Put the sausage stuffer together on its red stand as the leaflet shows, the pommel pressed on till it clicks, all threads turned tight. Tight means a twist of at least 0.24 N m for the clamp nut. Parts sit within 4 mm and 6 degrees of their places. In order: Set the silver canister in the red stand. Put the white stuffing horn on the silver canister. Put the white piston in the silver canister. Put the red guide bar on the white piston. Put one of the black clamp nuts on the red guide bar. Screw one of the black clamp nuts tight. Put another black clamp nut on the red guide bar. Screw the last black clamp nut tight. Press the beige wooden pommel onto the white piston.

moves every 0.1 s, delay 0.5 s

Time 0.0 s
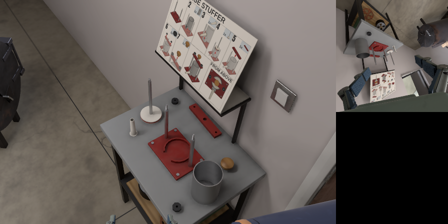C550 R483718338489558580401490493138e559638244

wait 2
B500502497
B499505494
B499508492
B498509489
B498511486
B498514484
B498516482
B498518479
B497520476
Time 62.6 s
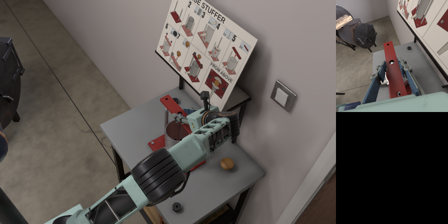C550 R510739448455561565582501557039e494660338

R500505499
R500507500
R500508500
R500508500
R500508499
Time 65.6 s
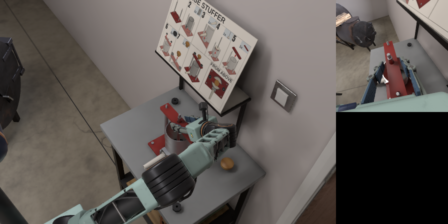C550 R510750447455561566582500557055e498664338

R508494455495507499500
R507502450495508499500
R503512449494509498500
R498521452494509498497
R494529457494508499500
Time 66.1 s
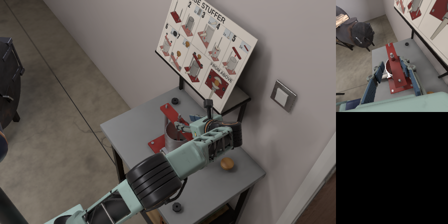C550 R515739435461564566586501551055e489655331

R492535460494508499500
R491538463494508498500
R490537464495507498500
R490537463495507499500
R492539462494507499500
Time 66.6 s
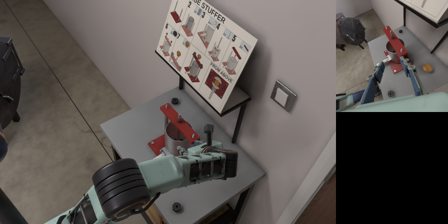C550 R516746409474571565594502535052e475646322

R493538464495507499500
R492539466495507499500
R494537473495506498500
R495534482495505498500
R497528493496505499500
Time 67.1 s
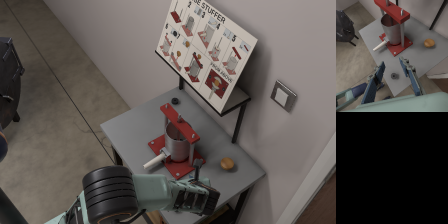C550 R511767389486578561598502521052e473645317

R498521501
R499511503498501500500
hold
hold
hold
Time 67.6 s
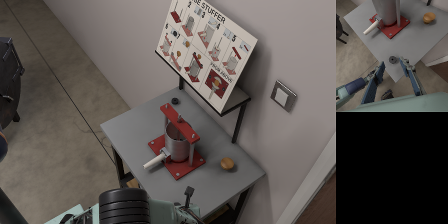C550 R508786376494582557600501509052e481651309

R500507505
R499515510501501500497e518514495
R499520513e524520491
R498521514500500500494
R499517512
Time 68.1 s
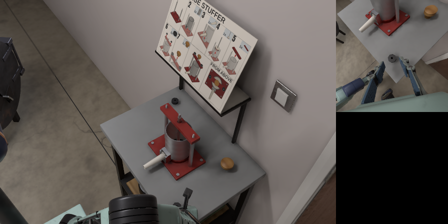C550 R508789377495583555600501508052e484653309

R500512509
R500507504
hold
R500500500
R500499500500500499460
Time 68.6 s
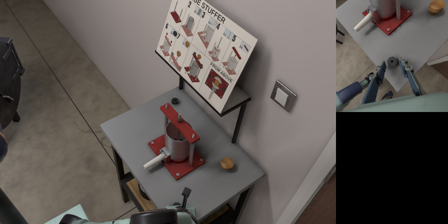C550 R507799384494583556600501508045e496663306

R500500500500500499460
R500500500500500500460
R501500500500500500463
hold
hold
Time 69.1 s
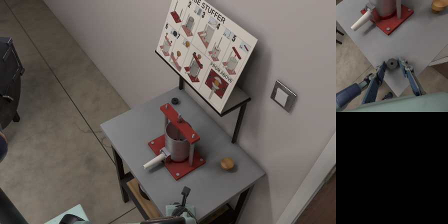C550 R507801385495583556600500508044e498666304

hold
hold
R500488501500501500500
R501476504500503500500
R504464511500504500500
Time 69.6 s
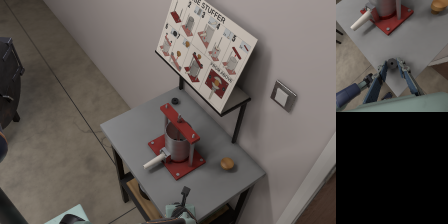C550 R507801385495583556600500508032e498666304

R507457519500505501500
R511455523500506501500
R514453525501507500500
R516452523501508500500
R517451522501508500500
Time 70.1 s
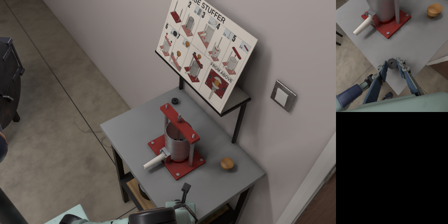C550 R508791387498583556600500504032e489656310

R518452522500508500500
R517453524500508500500
R513455530501508500500
R508459535501508500500
R505464541501508500500
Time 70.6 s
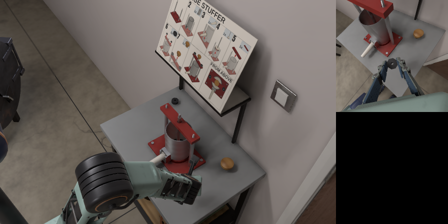C550 R516765399505583556600500490032e464642326

R502471542501507500500
R500482537501506500500
R499491530501505500500
R499501520501504500500
R499507512501503500500
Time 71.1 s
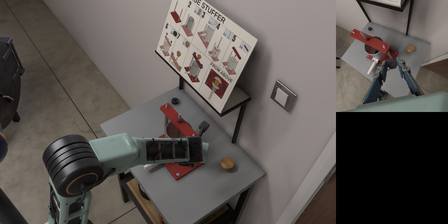C550 R521742417513583554597501476032e453639331

R500506506
R500503501
hold
hold
R499504500499500500500
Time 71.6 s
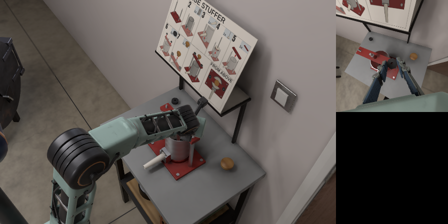C550 R521739431517583554595501468032e456640335

R499507500
R499507500
R500505500
R500503500
hold
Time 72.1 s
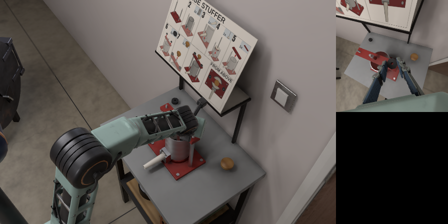C550 R521740431518583553595501467032e457640336

hold
hold
R500501500
R500502500
R500504500501500500500
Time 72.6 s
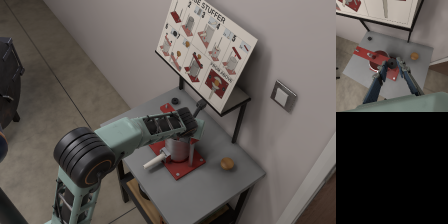C550 R520742431518583553595501467032e458641336

R500506500
R500508500
R500507500
R500504500
hold
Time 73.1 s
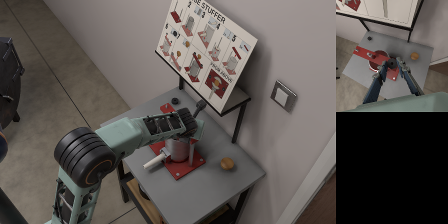C550 R520743431518583553595501467032e459641336

hold
R500502500500500500515
hold
hold
hold
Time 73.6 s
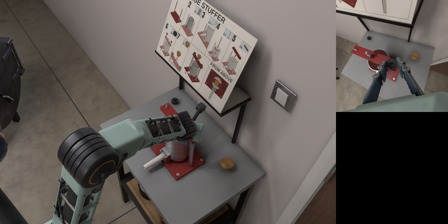C550 R520746431518582554595501467032e460641337

hold
hold
R501499500498494500500
R502499501495484501500
R503499501490474502500
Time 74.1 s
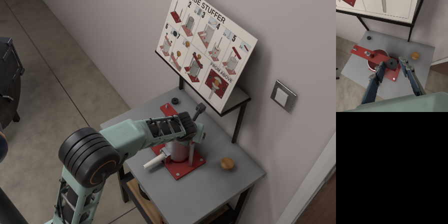C550 R520746431518582554595501467048e460641337

R503499501485467502500
R503498502480462499500
R502499502478459495500
R500500502479456492500
R499501502482454489500
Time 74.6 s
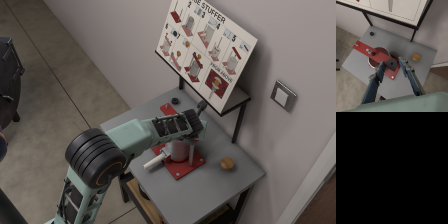C550 R521746431505587550599500489047e467644338

R499500502486452488500
R498500502491452490500
R499500501496453493500
R499501500499455497500
R499501500500458499500
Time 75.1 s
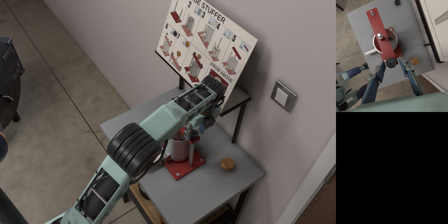C550 R521745432491599511577500563048e482655352

R500501501500460500500
R500501501500465500500
R500501500500470500500
R499501500500479500500
R500500500500491500500
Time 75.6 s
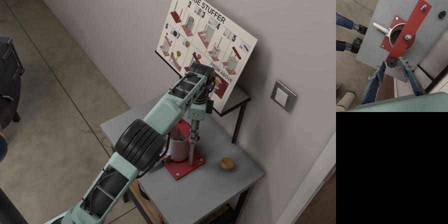C550 R521745432499600500501500600047e484657355

R500500500
hold
hold
R500500500500500500460
R500500500500500500460
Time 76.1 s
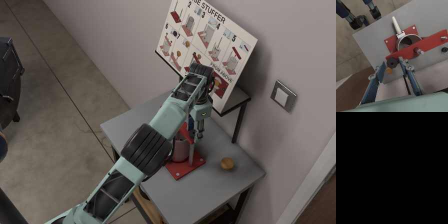C550 R521746433500600500456500590047e487659353

R500500500500500500460
R500500500500500500460
hold
hold
R501500499500513500500
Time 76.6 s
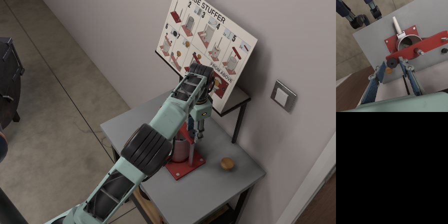C550 R521746433500600500456500590041e487659353

R501500499500535500500
R501500499500550500500
R501500499500554500500
R500500499500555500500
R500500499500556500500
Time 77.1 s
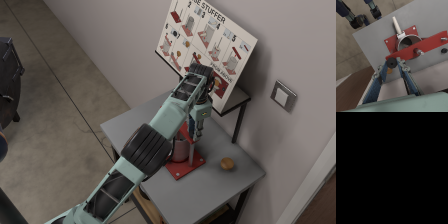C550 R521746433499600500463500593032e486658354

R501500499500556500500
R501500499500555500500
R501500499500555500500
R501500500500555500500
R501500500500554500500
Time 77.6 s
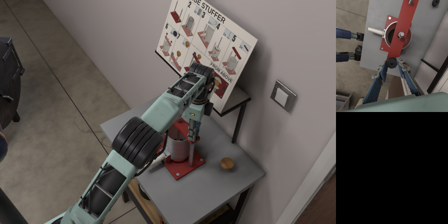C550 R521746433499600500557500582032e481656357

R501500500500555500500
R501500500500556500500
R501500500500556500500
R501500500500556500500
R501500500500555500500
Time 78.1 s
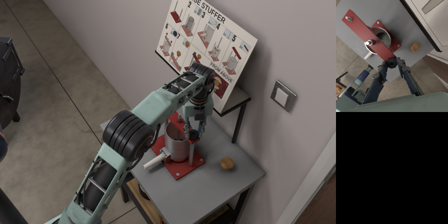C550 R521746432499600500600501493032e475654360

R501500500500555500500
R501500500500555500500
R501500500500554500500
R501500500500555500500
R501500499500555500500
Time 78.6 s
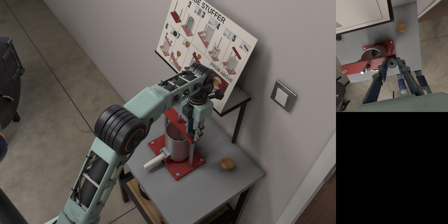C550 R520746433499600501544501410032e471654364

R501500499500554500500
R501500499500555500500e495501505
R501500499500554500500
R501500499500555500500
R501500499500556500500
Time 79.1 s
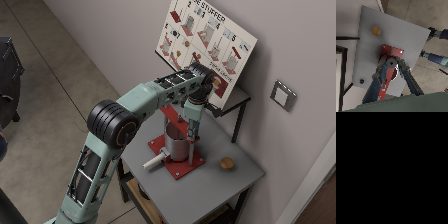C550 R520746433499600501446500416032e466653367

R501500499500542500500
R501500499500520500500
R501500499500505500500
hold
hold
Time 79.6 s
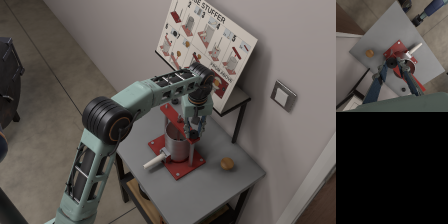C550 R521746433500600501400500505032e462654371

R501500499500499500512
hold
hold
hold
R499500501500487500500
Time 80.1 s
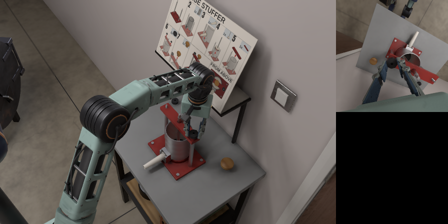C550 R521746433500600501403500523032e462654371

R499500500500465500500
R500500500500449500500
R500500500500445500500
R500500500500444500500
R500500500500444500500
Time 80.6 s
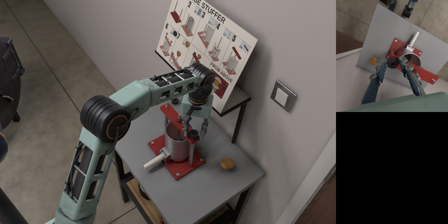C550 R521746433500600501401500515045e462654371

R500500500500444500500
R500500500500444500500
R501500500500445500500
R501500500500443500500
R500500500500444500500
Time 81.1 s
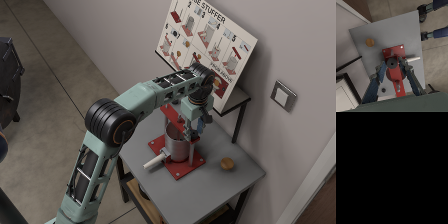C550 R521746433500600501434500425044e466654367

R499500500500443499500
R500501500500444499500
R500500500499444500500
R500500500499444500500
R500500500500445500500
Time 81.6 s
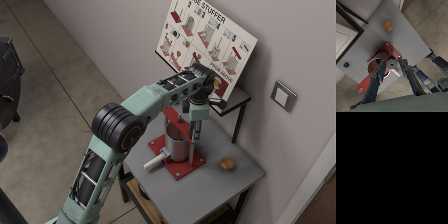C550 R521746433499600501534501406044e470654364

R500500500500444500500
R500500500500443500500e512502492
R500500500500444500500
R501500500500445500500
R500501501500444500500
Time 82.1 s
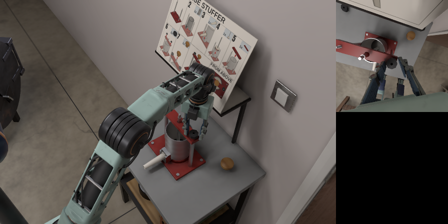C550 R521746433500600501598500482045e475654361

R500500500500444499500
R500500499500445499500
R500500500500444500500
R500501500499445500500
R500500500500445500500
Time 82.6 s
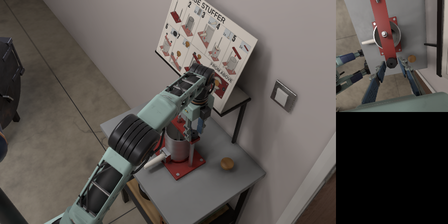C550 R521746433499600501563500578044e481656357

R500500500500456500460
R501500500500479500460
R500500501500495500460
R500500499500500500466
hold
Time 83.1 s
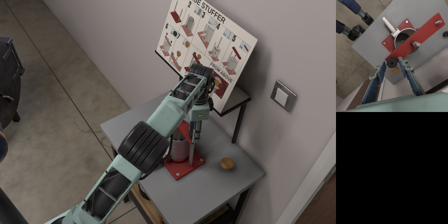C550 R521746433500600501464499593045e486658353

hold
R500500499500513500500
R500500499499535500500
R500500499499550500500
R500500499499556500500
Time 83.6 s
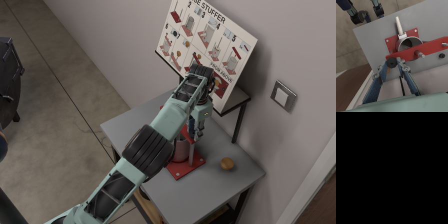C550 R521746433499600501447499585032e487659353

R500500499500556501500
R500500499500556501500
R500500500499555501500
R500500500500556500500
R500500500500555500500
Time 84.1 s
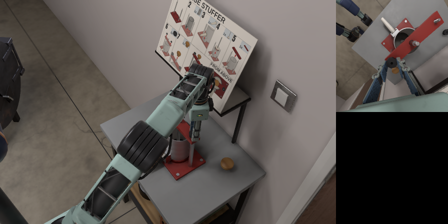C550 R521746433500600500509500600032e483657355

R500500501500555501500
R500500501500555500500
R501500501500556500500
R501500501500555501500
R501500501500555500500
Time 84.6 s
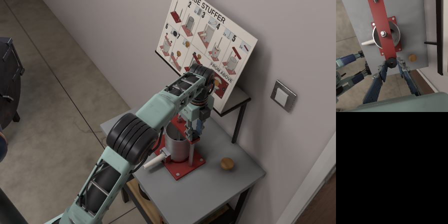C550 R521746432499600500591501542032e478655359

R502500501500556500500
R502500501501556500500e495500503
R502500501501555500500
R503500500500555500500
R503500500500555500500
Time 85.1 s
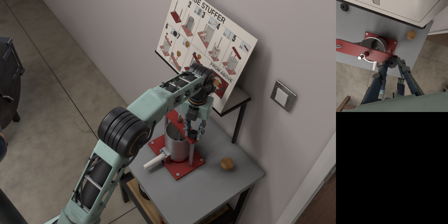C550 R520746432499600500583501444032e473654362

R503500500500555499500
R503500499500556499500
R503500499500555499500
R503500499500555499500
R503500499500556499500
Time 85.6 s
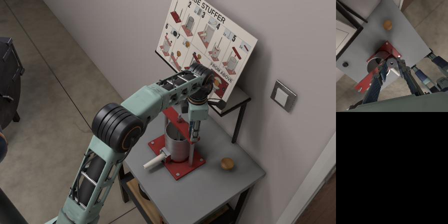C550 R520746433499600500492500400032e469654365

R502500498500555500500
R502500498500556500500
R502500498499556500500
R502500498499556500500
R501500498499542500500
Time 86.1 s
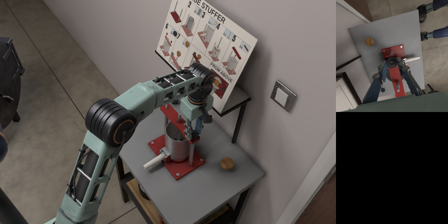C550 R520746433499600501410500456032e465654369

R501500498499521500500
hold
hold
R500500498500500500512
hold
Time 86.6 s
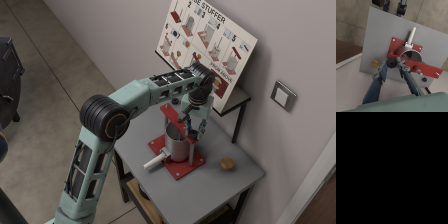C550 R521746433500600501413499550032e460655373

hold
R500500500499499500500
R500500500499495500500
R500500500500476500500
R500500500500456500500
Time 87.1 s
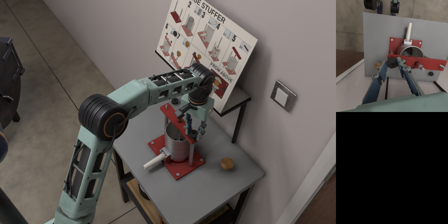C550 R521746433500600501416499555044e460655373

R500500500500447500500
R500500500500444500500
R500500500500444500500
R500500500500443500500
R500500500500443500500
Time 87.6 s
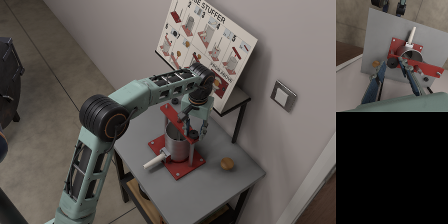C550 R521746433500600501403499523044e462654372

R500500500500444500500
R500500500500444500500
R500500500500444500500
R500500500500443500500
R500500500500443500500
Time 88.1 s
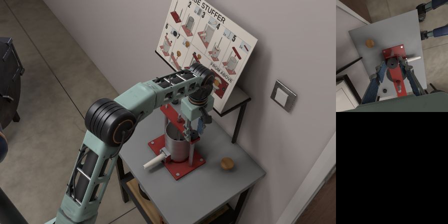C550 R521746433500600501432500426044e466654368

R500500500499444500500
R500500500499444500500
R500500500500444500500
R500500500500444500500
R501500500500444500500
